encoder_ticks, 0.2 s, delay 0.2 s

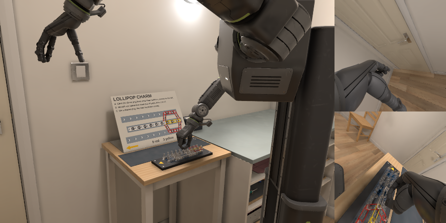R joints -60 68 2 115 63 -10 -24, 231 -342 41, -1 0 -100, 80 60 0, 0, tips 14 35 92, 16 43 93, 6 37 53, -9 36 47, -18 35 42. L joints 123 28 -112 98 83 -67 72, 569 70 460, 0 0 -100, -100 0 0, 81, tips 13 10 103, 18 -89 104, 3 -89 105, -11 -90 102, -24 -88 86. Torso joints 860. Base. Camera 238 682 466, 7 -97 -23, -100 -8 1
1364,2817,2068,3353,2762,1938,1775,0,14,35,92,16,43,93,6,37,53,-9,36,47,-18,35,42,3452,2364,772,3166,2992,1285,2873,81,13,10,103,18,-89,104,3,-89,105,-11,-90,102,-24,-88,86,860,0,0,2048

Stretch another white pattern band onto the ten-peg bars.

1389,2584,2165,3388,2608,1785,1870,0,16,43,87,18,36,88,6,37,53,-9,36,46,-18,34,43,3452,2364,772,3165,2992,1286,2872,81,13,10,103,18,-89,104,3,-89,105,-11,-90,102,-24,-88,86,860,0,0,2048
